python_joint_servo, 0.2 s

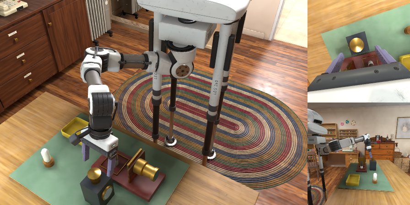R joints 55 103 -77 94 -88 92 52, 811 -66 175, 26 -4 -97, -19 -98 -1, 94. Torso joints 558. Base. Camera 1250 323 946, -68 -30 -67, -40 92 0
arm.servo_j([0.956, 1.795, -1.338, 1.634, -1.530, 1.612, 0.901])
arm.gripper.move(0.094)
torso.move(0.558)
base.move(0.000, 0.000, 0.000)

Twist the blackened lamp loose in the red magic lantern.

arm.servo_j([0.985, 1.826, -1.312, 1.655, -1.456, 1.665, 1.187])
arm.gripper.move(0.092)
